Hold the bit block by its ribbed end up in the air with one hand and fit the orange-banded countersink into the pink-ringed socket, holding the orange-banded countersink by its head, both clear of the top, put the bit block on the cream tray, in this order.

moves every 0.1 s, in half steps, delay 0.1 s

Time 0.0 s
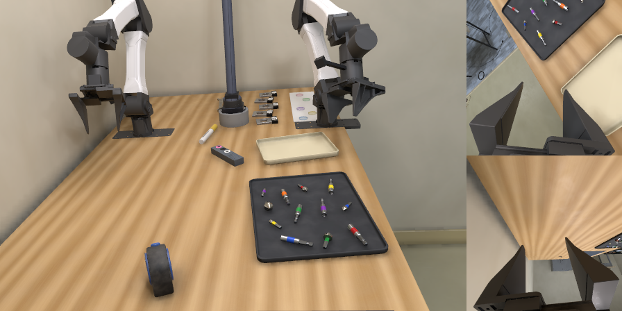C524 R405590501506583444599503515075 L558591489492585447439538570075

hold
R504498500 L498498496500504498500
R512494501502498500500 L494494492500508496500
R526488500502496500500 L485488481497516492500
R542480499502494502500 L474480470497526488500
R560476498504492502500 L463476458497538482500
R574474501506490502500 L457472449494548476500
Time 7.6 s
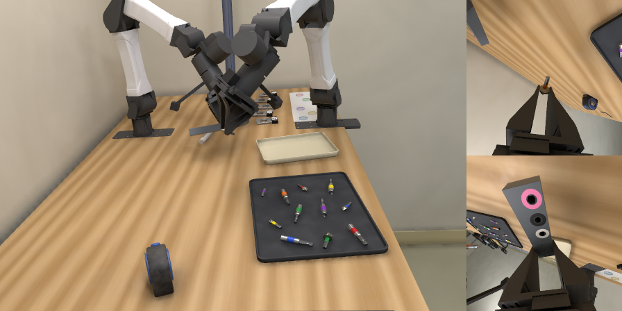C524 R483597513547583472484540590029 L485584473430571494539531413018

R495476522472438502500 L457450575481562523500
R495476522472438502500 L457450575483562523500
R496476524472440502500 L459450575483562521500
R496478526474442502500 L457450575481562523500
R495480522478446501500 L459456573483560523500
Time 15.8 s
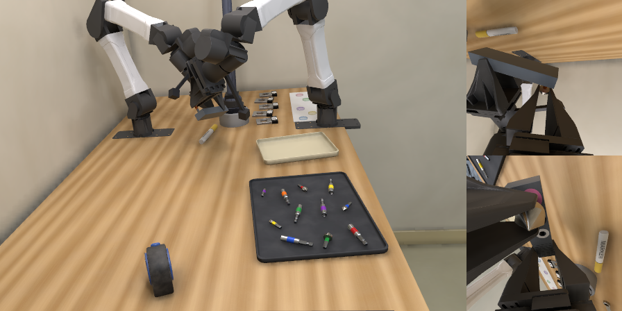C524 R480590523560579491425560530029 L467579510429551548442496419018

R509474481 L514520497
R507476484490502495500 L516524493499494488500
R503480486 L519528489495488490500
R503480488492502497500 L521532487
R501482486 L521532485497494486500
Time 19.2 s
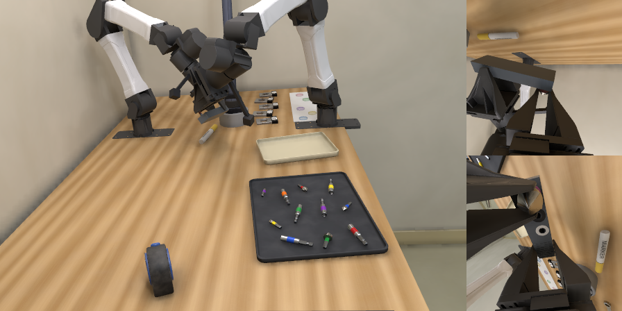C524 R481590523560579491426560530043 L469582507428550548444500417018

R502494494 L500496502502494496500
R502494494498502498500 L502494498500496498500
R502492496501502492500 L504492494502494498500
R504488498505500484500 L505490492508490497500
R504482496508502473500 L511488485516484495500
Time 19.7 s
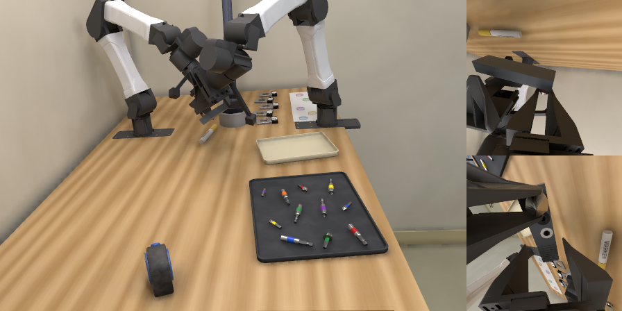C524 R481589523563577491428562530066 L469582507428550548448507415018

R504478496512504467500 L515486481522478495500
R504476498516504465500 L515486481526478496500
R506476498516504465500 L515488485528478496500
R506476496518506465500 L517488489530478496500
R506474496518508465500 L517488491530478494500
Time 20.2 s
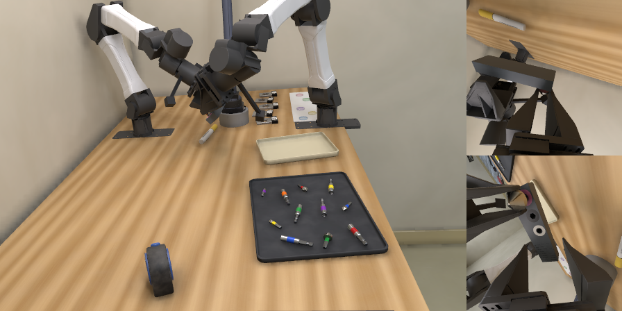C524 R482584522582558497448576540066 L473581503423546544465527410018

R506472494520510467500 L517486491528478496500
R506472494520510467500 L517484491526478496500
R503474492522512469500 L519484491528478496500
R501476492522512473500 L518482493528478496500
R503474490524514472500 L518482495528478496500
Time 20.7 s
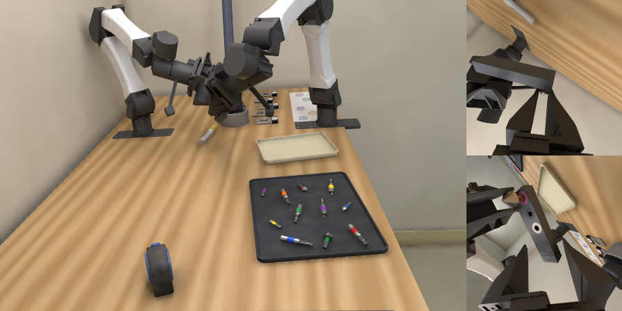C524 R484578520594534497474578557066 L478580500418542539485549414018

R503474490526514472500 L520482497528478496500
R505478492527514476500 L520484497528478496500
R505480490529516478500 L520484497530478496500
R505480488529518480500 L518484499528478496500
R505482488531518482500 L520484499528478496500
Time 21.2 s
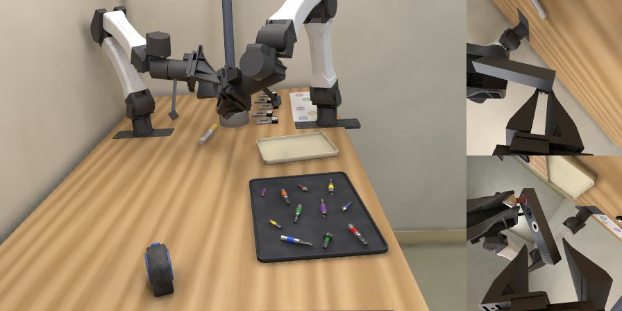C524 R485571517598514489498566575066 L483579498414540532505568427018

R503482486531518484500 L520484501528478496500
R505482486533518486500 L520484501528478496500
R505480488533518488500 L520484503528478496500
R507476486533518490500 L522484503528478496500
R509474483532518492500 L520486503528478494500
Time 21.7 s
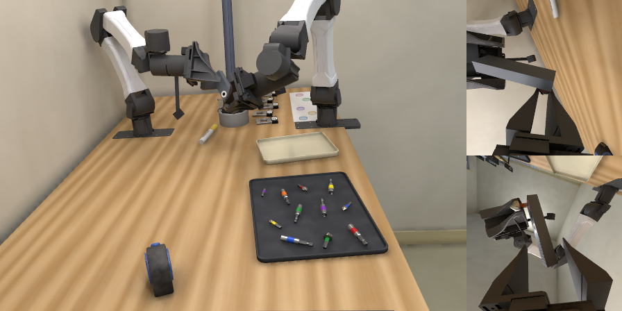C524 R486567514597507477518542589066 L488578498411539524522582447018

R509476483532518494500 L520486503528478494500
R507478486534518496500 L518484505526478494500
R507480486536518498500 L518484505526478496500
R507484490530516498500 L514484505522484497500
R505490492522512499500 L512486503516488499500
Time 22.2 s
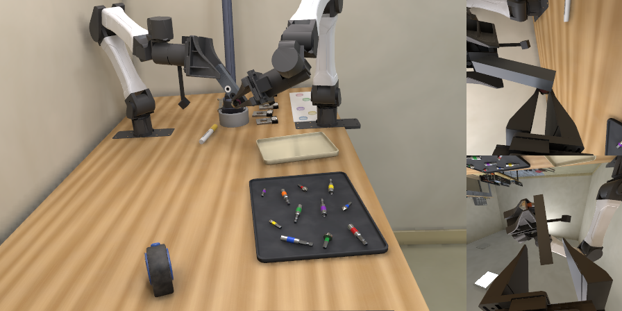C524 R488561511593510465534516593066 L493576498410541516535589472018

L506488504
R502496496 L502490504504496502500
hold
L502492500
hold
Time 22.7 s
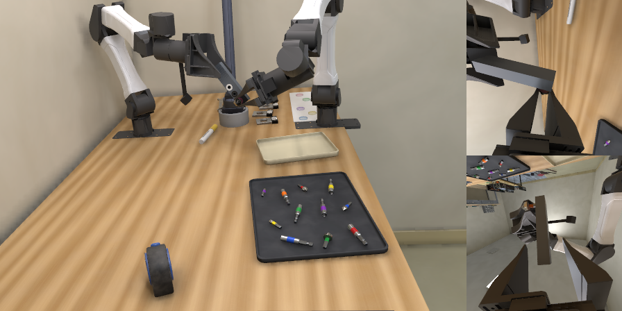C524 R488561510592512462537509592066 L494576499410541515538590479018

R502498500502500500487
R502500500504496496500
R502502500503494492475
R500504500503490490500
R498506500503490490500
hold
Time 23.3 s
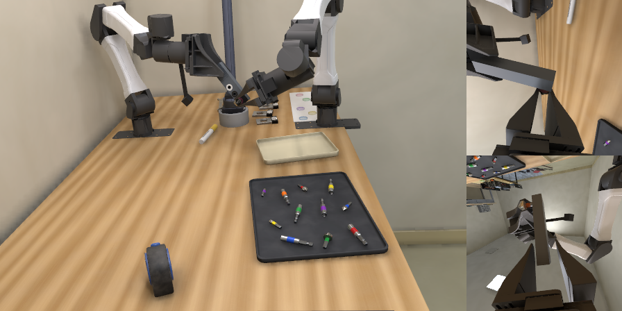C524 R488560510594508466534506594041 L494576499410541515538590479018

hold
hold
R500504500500500500460
hold
hold
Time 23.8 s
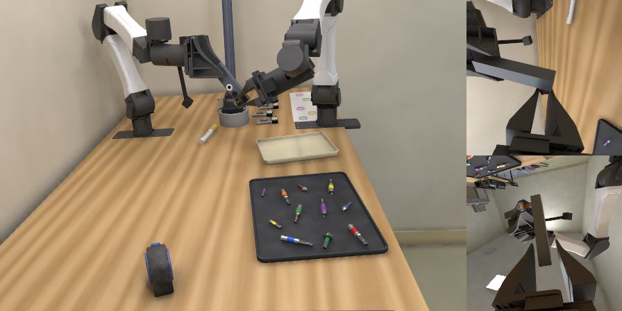C524 R488561510595506468531505595036 L494576499410541515538590479018

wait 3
R493494484496508498500 L501494516506502502500
R486484465488516499500 L502496530512504499500
R476472445480528497500 L507498546520504499500
R465460422472538498500 L508500564530504496500
R452448401464552496500 L509500580536506496500
R436434380456564495500 L510500592542510495500
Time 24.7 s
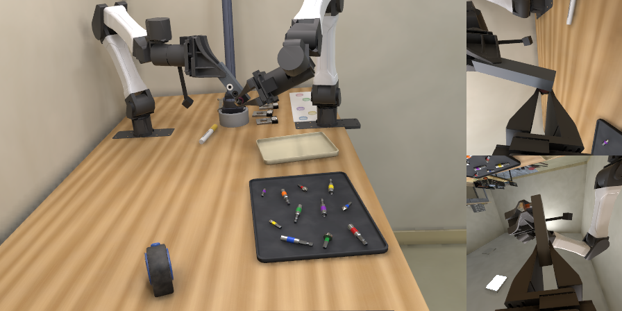C524 R488560509594506467532506594017 L494576500410542515538590480018

R423424363450574495500 L508498600550514499500
R410412345446584495500 L509494608556516502500
R399404336439590494500 L509492618560518502500
R389394327435596494500 L512488627562520502500
R382386321433600494500 L512484631564520500500
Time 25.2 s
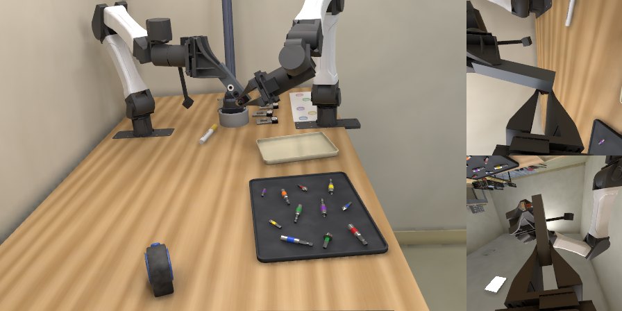C524 R488561509594506467533506594018 L495577502411543515540590481018

R378382317431604492500 L514482633564520498500
R378380315
L512480631
hold
hold
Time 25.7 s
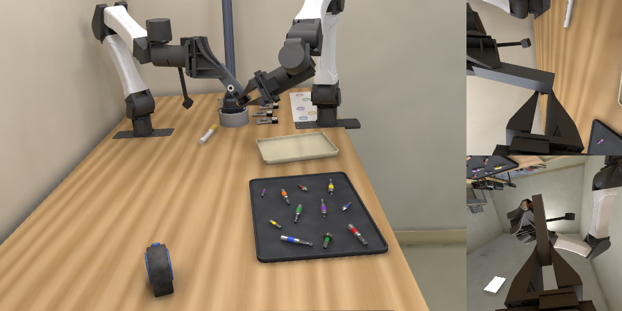C524 R488561509594506467532506594018 L496578503411544514541589480018

R376380313
hold
R378380315 L512480627
R385386325433600494500 L509482616562518500500
R394396338439592494500 L508484596552516499500
R409410357448580495500 L504486568540514497500
R426426380456566495500 L501492540526510496500
R444444405466550496500 L499500516516506495500
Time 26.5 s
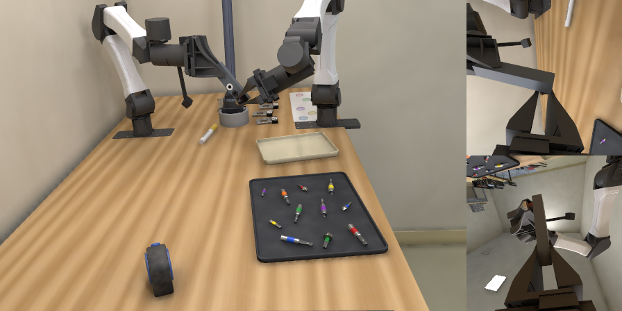C524 R487560509594506467533506594018 L495576502411544514541589479018

R466462432476536498500 L502506500506504494500
R483478459484522499500 L504510498505502492500
R499490482492508499540 L506512504505500492500
R508496494496500498540 L506512506504502494500
R510498501498498498538 L504510506500506496500
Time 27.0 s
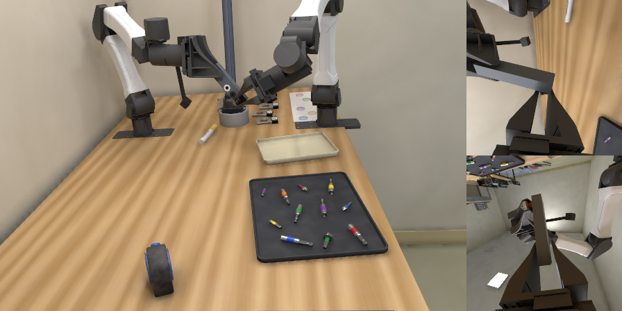C524 R487560509594505466533506594038 L494576498412545513541588476018

R506502500498500500500 L504508506494512500500
R506502500494498500500 L504504498482516505500
R508510503486494499500 L500502498479522509500
R511520513476488498500 L500500498477524512500
R515528519470482498500 L498500498477524513500
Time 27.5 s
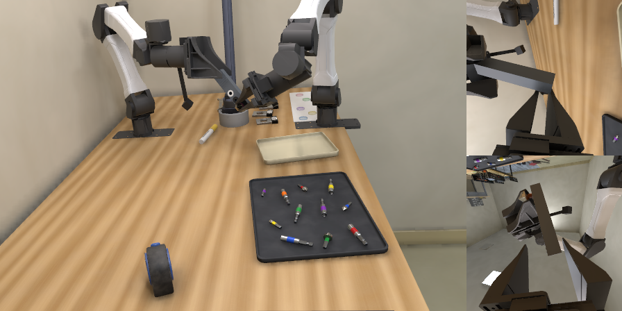C524 R489561510595502470530512595065 L494579499413546520536585462018

R517528521466480498500 L498500498477524513500
R517526521464478498500 L498500500477524513500
R515524523464478502500 L496500502477524512500
R515524521464478504500 L494498504477524512500
R517522521464478506500 L494498504477524512500
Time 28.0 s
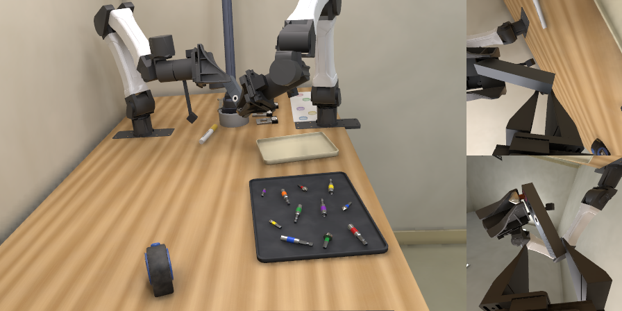C524 R493567514599497487514539591065 L495581499415544528519577439018

R517524517464478508500 L496498504477524513500
R517522513465480510500 L496500506479526513500
R517522511465480512500 L497500508479526511500
R519518511467480514500 L497500510479524509500
R519518509467480518500 L499500512479524509500
